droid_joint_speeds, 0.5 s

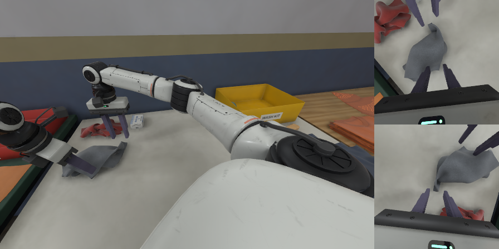R joints 87 32 -76 53 80 -99 -108, 608 -306 66, 0 0 -100, 79 61 0, 45. L joints 96 -12 -103 40 114 -70 -29, 570 -140 56, 7 -31 -95, -98 -21 0, 42. Torso joints 285. Base. Head -57 36. Camera 118 -73 450, 44 -68 -58, -84 -54 0

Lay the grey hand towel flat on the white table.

[-0.10, 0.00, 0.00, 0.02, -0.03, 0.09, 0.01, 0.65, -0.09, -0.02, -0.01, -0.04, -0.05, 0.06, -0.02, 0.67, -0.002, 0.000, 0.000, 0.000, 0.00, 0.00]
